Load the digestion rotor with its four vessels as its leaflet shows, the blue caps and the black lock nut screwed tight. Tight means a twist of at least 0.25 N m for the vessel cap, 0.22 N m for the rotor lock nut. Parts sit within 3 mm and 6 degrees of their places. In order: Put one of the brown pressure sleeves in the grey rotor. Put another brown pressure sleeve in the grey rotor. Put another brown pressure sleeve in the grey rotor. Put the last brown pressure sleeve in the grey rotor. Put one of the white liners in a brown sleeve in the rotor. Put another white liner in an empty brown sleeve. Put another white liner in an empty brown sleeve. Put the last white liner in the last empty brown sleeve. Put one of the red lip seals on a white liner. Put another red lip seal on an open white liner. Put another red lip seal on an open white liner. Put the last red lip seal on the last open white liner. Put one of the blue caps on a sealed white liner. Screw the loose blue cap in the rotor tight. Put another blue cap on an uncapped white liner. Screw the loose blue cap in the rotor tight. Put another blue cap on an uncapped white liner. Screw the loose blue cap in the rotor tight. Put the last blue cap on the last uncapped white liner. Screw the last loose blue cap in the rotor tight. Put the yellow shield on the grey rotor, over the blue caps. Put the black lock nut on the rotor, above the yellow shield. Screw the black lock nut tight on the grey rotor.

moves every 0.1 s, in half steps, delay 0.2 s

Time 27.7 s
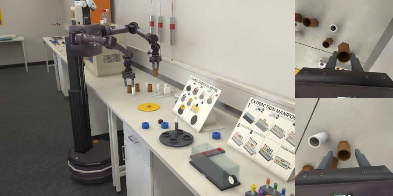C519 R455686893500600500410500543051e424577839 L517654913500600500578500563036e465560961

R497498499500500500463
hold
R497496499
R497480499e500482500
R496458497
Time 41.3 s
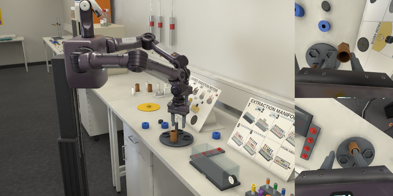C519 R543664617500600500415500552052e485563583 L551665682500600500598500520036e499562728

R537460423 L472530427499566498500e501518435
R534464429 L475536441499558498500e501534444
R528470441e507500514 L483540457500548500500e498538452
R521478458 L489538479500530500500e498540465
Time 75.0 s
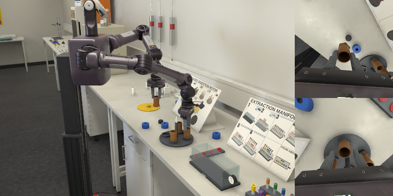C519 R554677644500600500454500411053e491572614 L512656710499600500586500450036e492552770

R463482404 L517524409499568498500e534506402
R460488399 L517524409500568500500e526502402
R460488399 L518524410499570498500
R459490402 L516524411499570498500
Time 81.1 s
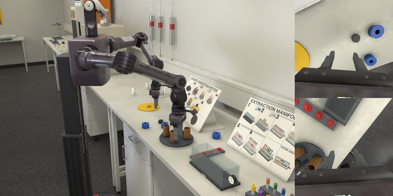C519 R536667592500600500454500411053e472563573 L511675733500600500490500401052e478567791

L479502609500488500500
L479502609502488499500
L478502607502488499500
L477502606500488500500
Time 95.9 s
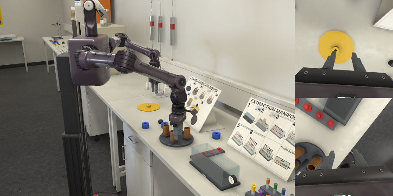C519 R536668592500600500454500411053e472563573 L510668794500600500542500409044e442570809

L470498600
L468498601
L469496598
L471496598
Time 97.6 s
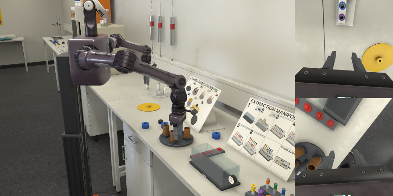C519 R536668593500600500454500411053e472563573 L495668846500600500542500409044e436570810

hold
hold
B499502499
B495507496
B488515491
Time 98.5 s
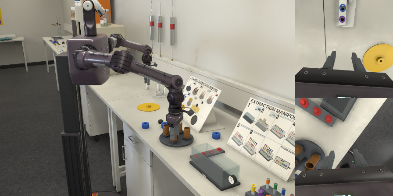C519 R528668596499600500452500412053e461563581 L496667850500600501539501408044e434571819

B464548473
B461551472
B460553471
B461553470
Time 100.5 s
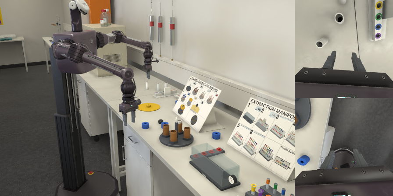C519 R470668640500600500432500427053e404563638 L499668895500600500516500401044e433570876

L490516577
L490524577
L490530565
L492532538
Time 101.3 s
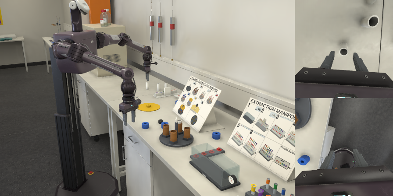C519 R470668640500600500432500427053e404563638 L497679917499600500515500401052e446576869

L496498497
R497500499 L497500499
L496510497500502500500
L498522496
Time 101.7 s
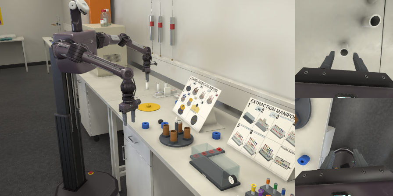C519 R470668640500600500432500427053e404563638 L497680917500600500516500401052e446576869

L498524496
L496520497
L496510497
hold
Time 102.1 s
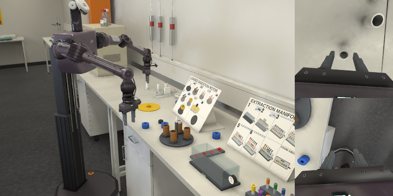C519 R470668640500600500432500427053e404563638 L497684917499600500515500401052e448579867

hold
L497496499499500498460
L497496499499500498460
L495498498500500500460
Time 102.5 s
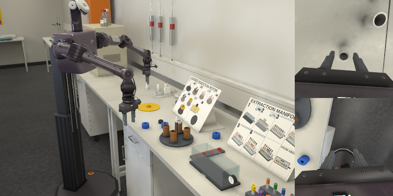C519 R470668640500600500432500427053e404563638 L497685917500600500515500401052e447579867

L496498497
L496496497500500500460
L496496497500498500471
L496494497
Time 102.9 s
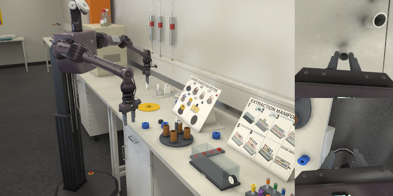C519 R470668640500600500432500427053e404563638 L497685917500600500515500401028e447579867

L496482488502500499500
L495466476
L492460448
L490462422498500501500
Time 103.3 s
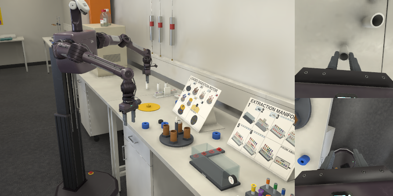C519 R470668640500600500432500427053e404563638 L497682915500600501515501401028e444575870

L491466406
L493468398
L494472395
L494476395
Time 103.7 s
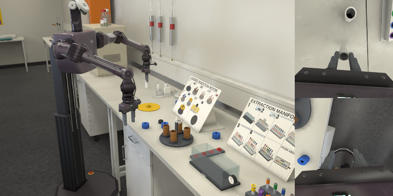C519 R470668640500600500432500427053e404563638 L496675896500600500515500401028e432570877

L494478395
L497480396
L500480397
L503482395
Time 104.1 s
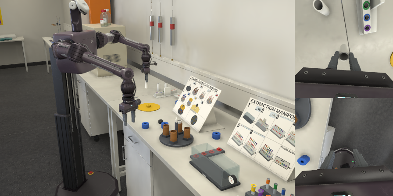C519 R470668640500600500432500427053e404563638 L495670870500600500515500401028e428570878

L505484394
L509486394
L510488396
L513488397
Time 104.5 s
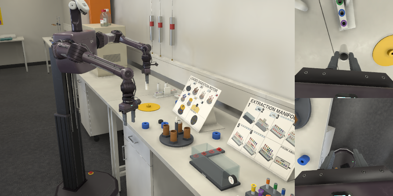C519 R470668640500600500432500427053e404563638 L498667847500600500515500401028e434570876

L518488397
L519488396e571496458
L522488397e572494452
L525486398e573496445
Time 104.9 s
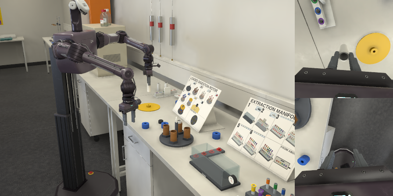C519 R470668640500600500432500427053e404562638 L501665828500600500515500401028e446570869

L526484400e568498439
L528482401
L529482402
L529482402e561488420
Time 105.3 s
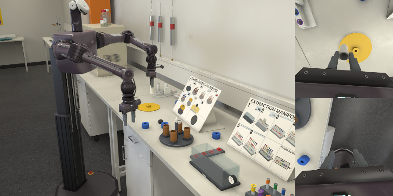C519 R470668640500600500432500427053e404563638 L508662805500600500515500401028e460569857

L531480402e558470410
L534478402e552468407
L535476404e543472400
L536476408e535474397
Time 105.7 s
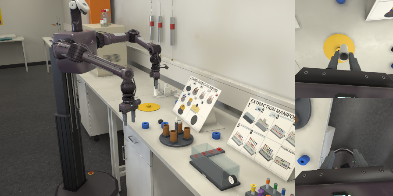C519 R470668640500600500432500427053e404562638 L515658784500600500515500401028e472564839

L534476416
L528480423
L519488444
L512490462
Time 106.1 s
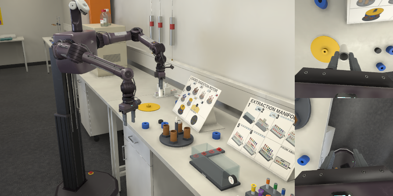C519 R470668639500600500432500427053e403563638 L523654764500600500515500401028e478560819

L504494482
L501496497
L498498505499500498500
L497498504
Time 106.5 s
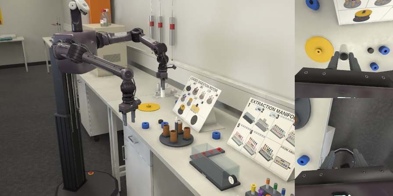C519 R470668639500600500432500427053e403563638 L525653759500600500515500401028e479560813

hold
hold
hold
L497498504
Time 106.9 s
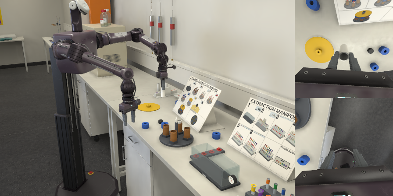C519 R470668640500600500432500427053e403563638 L525653759500600500515500401028e479560814

L498498505
hold
hold
hold
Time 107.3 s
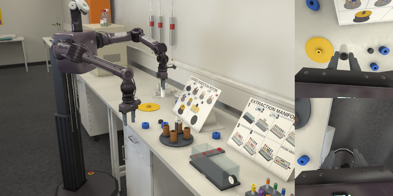C519 R470668640500600500432500427053e403563638 L525653759500600500515500401028e479560814

B501499500
B504496497
B510490491
L498500496 B518482485
B525474480
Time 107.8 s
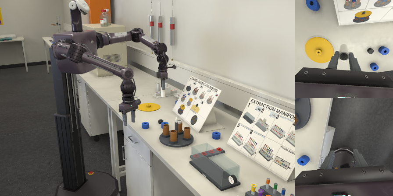C519 R470667638500600500432500427053e403563635 L526652758500600499514499401028e481561810

L500500487503500501500 B531468475
B535464472
B538461469
L494496505 B539460468
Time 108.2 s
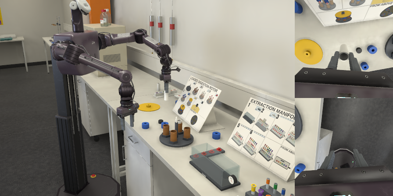C519 R468668616500600500427500432053e401563616 L532653731500600500508500400028e491561783

B539459468
B537461469
B535464471
B531468475
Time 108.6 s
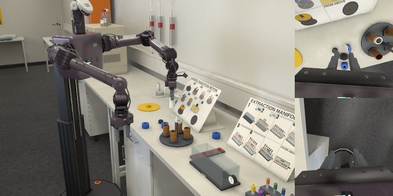C519 R463668583500600500421500439053e396563590 L537653692500600500498500400028e502560749

B525474479
B519481484
B512488490
hold
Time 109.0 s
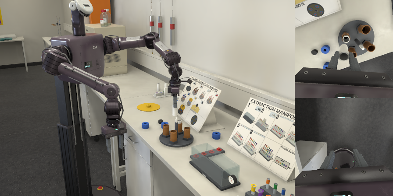C519 R455668558500600501416500446053e390563573 L539653660500600501490501400028e507560725

hold
hold
hold
hold
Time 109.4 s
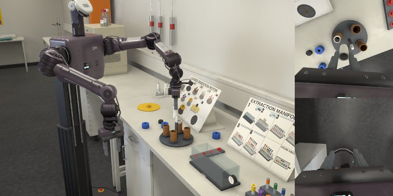C519 R455667557500600500416500446053e390562572 L539652659500600500490500401028e507560723

hold
hold
hold
hold
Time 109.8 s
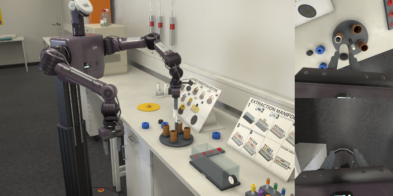C519 R455668556500600500416500446053e390563572 L539653658500600500490500401028e507561722

hold
L479498508500492500500
L462498504500484500500e500494504
L454502476500476500500e495494478
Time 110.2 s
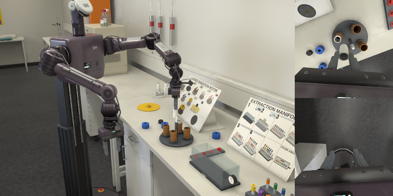C519 R455668557500600500416500446053e390563572 L537653659500600500492500400028e507561723

L458506443500470500500e489508438
L470512419501468502500e482518415
L489514411500466500500
L511520425499466498500
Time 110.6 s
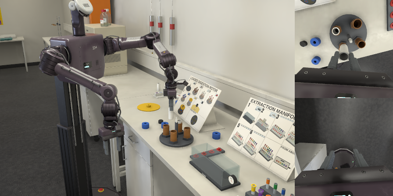C519 R455668557500600500416500446053e390563572 L530654651500600500510500401028e505561714

L525524447499472498500
L521528476500482500500
L508528494499490498500
L502516504
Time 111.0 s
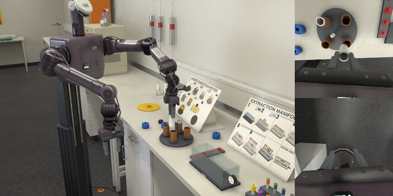C519 R455668556500600500416500446053e390563572 L533660635499600501533501406028e499568697

hold
hold
hold
hold
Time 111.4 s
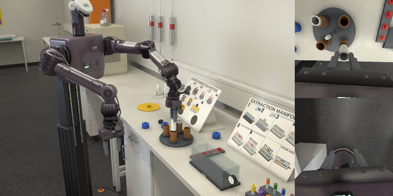C519 R455668557500600500416500446053e390563572 L534662635500600500535500406028e498569697

hold
L497500508
hold
hold
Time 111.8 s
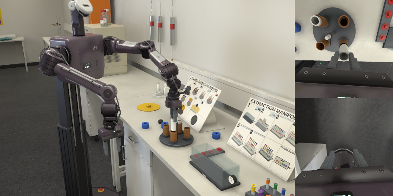C519 R455668556500600500416500446053e390563572 L534662634500600501535500406028e498569697

L496498506
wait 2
L496498504
L495500503
L497502504
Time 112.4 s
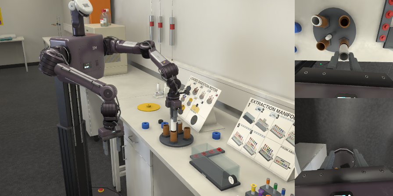C519 R455668556500600500416500446053e390563572 L534662635500600501535500406028e499569697

L498506505
L496508506
L496510506
L496512506
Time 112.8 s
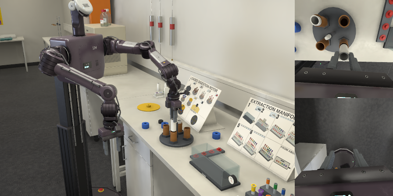C519 R455668556500600500416500446053e390563572 L533663635500600501535500406028e498570697

L498514505
L498520505
L496526504
L496530504
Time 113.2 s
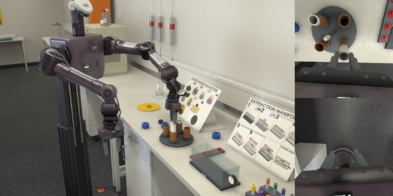C519 R455668556500600500416500446053e390563572 L534667635500600501535500406028e498572696

L498530505
L496530506
L496528506
L496520504
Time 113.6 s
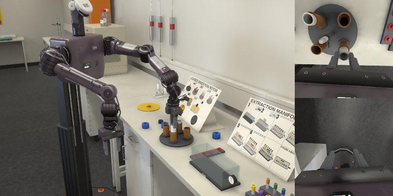C519 R455668556500600500416500446053e390563572 L534674635500600501535501406028e496577694

L496512504498500501516
L496504506
hold
hold
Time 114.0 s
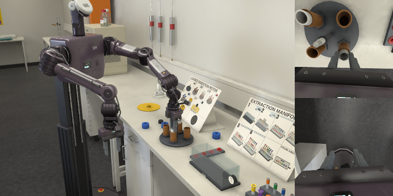C519 R455668556500600500416500446053e390563572 L534678634500600500535500406028e495579693

hold
hold
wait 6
L496480509
L494462514
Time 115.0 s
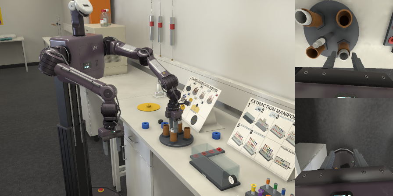C519 R455668556500600500416500446053e390563572 L533678634500600500535500406044e495579693

L489458539
L478466567
L473476588
L469486598
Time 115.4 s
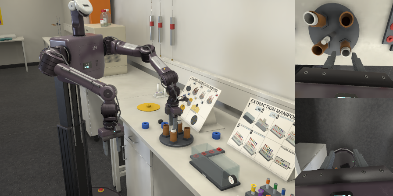C519 R455668556500600500416500446053e390563572 L532671639500600500535500406044e503573706

L469494603e525486595
L474498603e516486590
L482500603
L491500603
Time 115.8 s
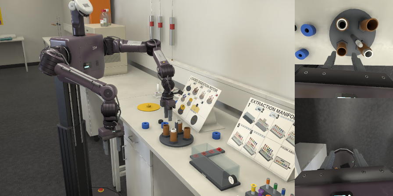C519 R455668557500600500416500446053e390563572 L526669661500600500535499406044e509569730

L500500603
L509498603
L516498604
L522498601
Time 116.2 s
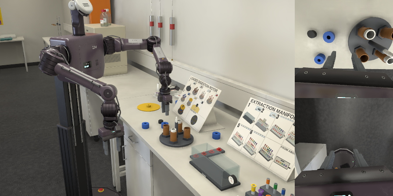C519 R455668557500600500416500446053e390562572 L525669683500600500535500406044e507568751

L524498600
L525498599
L525498599
L525496599
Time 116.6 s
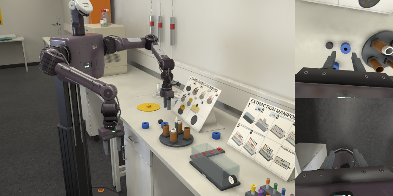C519 R455668557500600500416500446053e391562572 L531669708500600500535500406044e501568768

L524496600
L523496598
L521496590
L518496580
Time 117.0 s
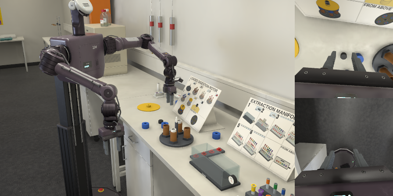C519 R455668557500600500416500446053e391562572 L536668727500600500535500406044e493568781

L513496561
L509498540
L503498519
hold
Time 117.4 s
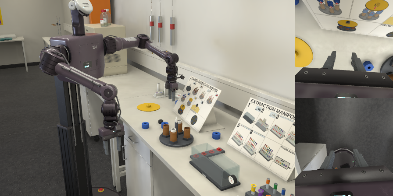C519 R455668557500600500416500446053e391563572 L541668744500600500535500406044e488569787

hold
hold
hold
L497498499
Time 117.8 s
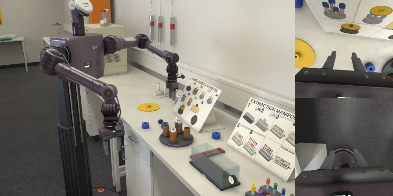C519 R455668557500600500416500446053e391563572 L541668744500600500535500406044e488569787

L497496495
hold
L498498496
hold
hold
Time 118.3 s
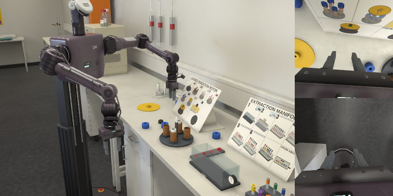C519 R455668557500600500416500446053e391563572 L541668743500600500535500406044e488569787

L496498500
B496503500
B487510500
B476519500
B466527500
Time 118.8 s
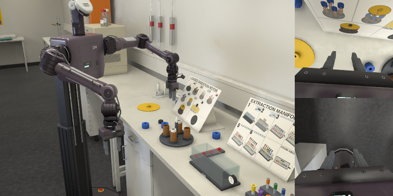C519 R455668558500600501416500446053e390562575 L541668744500600500535500406044e487569790

B459533500
B455536500
B453537500
L502500495 B455535500
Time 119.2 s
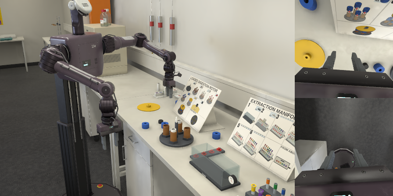C519 R448667581500600500416500446053e383562596 L534668768500600500535500406044e481569811

B461531500
B469525501
B478517500
B490508500
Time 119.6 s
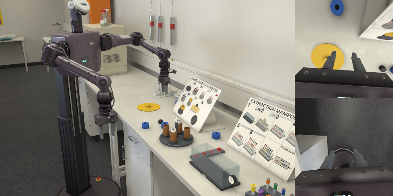C519 R442667603500600500416500446053e378563617 L528668789500600500535500406044e475569832

hold
hold
hold
hold
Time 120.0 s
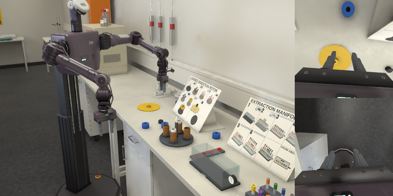C519 R442668605500600500416500446053e378563621 L527668791500600500535500406044e475569834

hold
hold
hold
hold
